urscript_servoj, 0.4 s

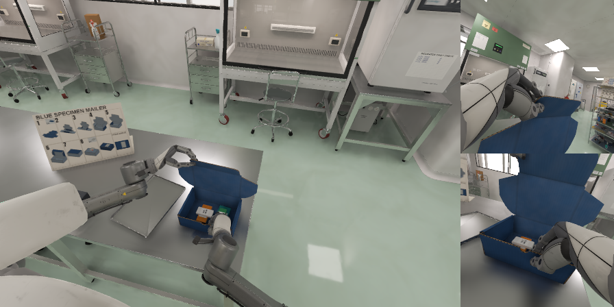R joints 21 31 -63 117 -12 -63 89, 528 -7 66, 19 42 -89, 98 -1 20, 0, tips 17 43 134, 25 57 135, 6 56 135, -11 56 131. L joints 28 46 -42 98 -1 11 101, 667 113 274, 18 -92 -34, -81 6 -59, 0, tips 18 -44 133, 28 -59 135, 6 -56 135, -11 -55 130. Torso joints 787. Base. Camera 83 -193 894, 72 19 -66, 28 -96 3
servoj([0.3722, 0.5361, -1.0991, 2.0477, -0.2011, -1.0987, 1.5549]) # right
rq_move(255) # right
set_thumb([0.017, 0.043, 0.134]) # right
set_index([0.025, 0.057, 0.135]) # right
set_middle([0.006, 0.056, 0.135]) # right
set_ring([-0.011, 0.056, 0.131]) # right
servoj([0.4833, 0.8094, -0.7306, 1.7146, -0.0198, 0.1907, 1.7682]) # left
rq_move(255) # left
set_thumb([0.018, -0.044, 0.133]) # left
set_index([0.028, -0.059, 0.135]) # left
set_middle([0.006, -0.056, 0.135]) # left
set_ring([-0.011, -0.055, 0.130]) # left
set_torso([0.787])
set_base([0.000, 0.000, 0.0000])

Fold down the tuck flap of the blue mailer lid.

servoj([0.3720, 0.5333, -1.0990, 2.0433, -0.1986, -1.0999, 1.5569]) # right
set_thumb([0.018, 0.069, 0.122]) # right
set_index([0.022, 0.045, 0.130]) # right
set_middle([0.006, 0.046, 0.130]) # right
set_ring([-0.011, 0.050, 0.128]) # right
servoj([0.4760, 0.7160, -0.7049, 1.4901, -0.1092, 0.5956, 1.4675]) # left
rq_move(254) # left
set_thumb([0.020, -0.068, 0.122]) # left
set_index([0.022, -0.044, 0.128]) # left
set_middle([0.005, -0.049, 0.131]) # left
set_ring([-0.011, -0.054, 0.130]) # left
set_torso([0.786])
set_base([0.000, 0.000, -0.0001])
